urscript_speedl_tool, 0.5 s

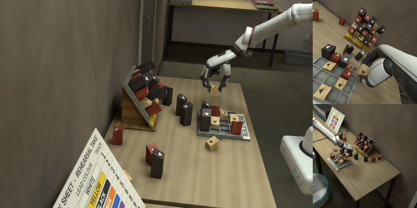R 321 654 1568, -1 100 0, -99 -1 11, 33, tips 20 37 177, 34 90 179, 9 92 178, -15 60 80, -31 60 72. Base. Camera 814, 3 44 90, 100 -6 0

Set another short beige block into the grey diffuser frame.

speedl(in_tool([-0.012, -0.016, 0.039, 0.01, 0.01, -0.01]), a=5)
rq_move(220)
set_thumb([0.000, 0.000, 0.000])
set_index([0.000, 0.000, 0.000])
set_middle([0.000, 0.000, 0.000])
set_ring([0.000, 0.000, 0.000])
set_little([0.000, 0.000, 0.000])
set_base([0.000, 0.000, 0.000])
